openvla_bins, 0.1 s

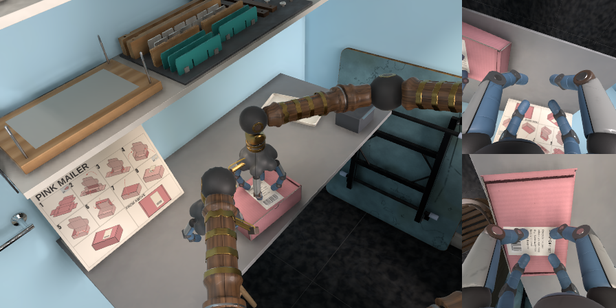R 100 108 1273, 13 73 68, 14 -69 71, 65, tips 0 -43 179, 43 0 178, 1 42 179, -43 0 179. L -52 227 1080, -8 56 83, 32 80 -51, 68, tips 0 43 179, 44 0 179, 0 -44 179, -44 0 179. Base. Camera 1940, -13 -73 -67

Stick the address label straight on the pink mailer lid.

134 120 121 130 127 128 87 128 127 128 128 128 128 128 129 128 127 128 128 128 128 128 128 128 128 88 128 128 128 128 128 128 128 128 128 128 128 128 128 128 128
